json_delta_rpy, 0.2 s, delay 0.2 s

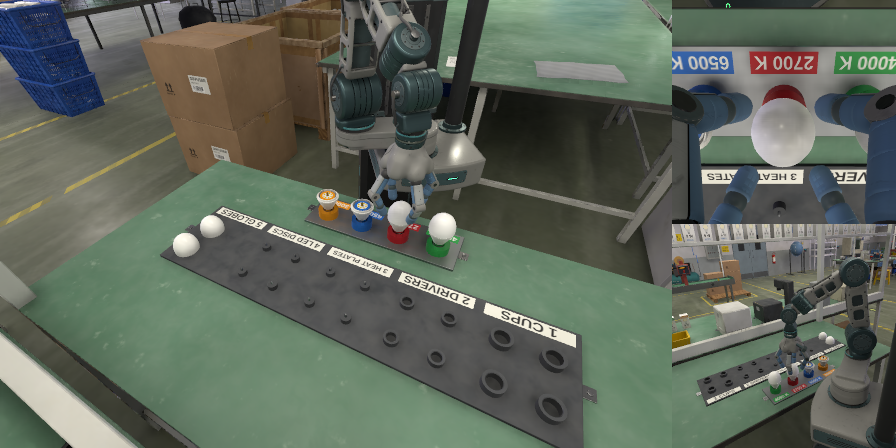R 332 -88 100, 0 0 -100, 97 22 0, 74, tips 0 -47 157, 46 0 157, 0 46 157, -46 0 157. Base. Camera 926 -264 575, -75 3 -66, 7 100 -3

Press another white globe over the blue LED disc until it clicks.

{"arm": {"position": {"x": -5.4, "y": -36.5, "z": 15.5}, "grip": 0.53}}
